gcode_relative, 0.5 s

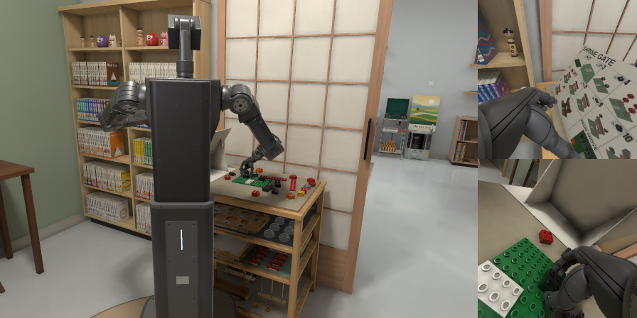R 529 -292 38, -1 0 -100, 49 87 0, 33, tips 13 15 104, 20 61 105, 6 61 105, -9 36 47, -18 35 42. L 587 119 218, -38 -53 -76, -88 45 13, 81, tips 13 10 103, 18 -89 104, 3 -90 105, -11 -90 102, -24 -88 86. Base. Camera -1167 -127 578, 96 -7 -25, -6 -100 3

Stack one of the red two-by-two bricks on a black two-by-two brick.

T1 G91 G1 X-23.0 Y-2.4 Z33.3 A0.0 B0.0 C0.0 S40.4
T1 M100 (thumb) -0.1 -2.9 0.0
T1 M100 (index) 0.0 3.8 -0.1
T1 M100 (middle) -0.5 4.7 -0.1
T1 M100 (ring) 0.3 -1.0 6.8
T1 M100 (little) -0.5 -0.8 3.6
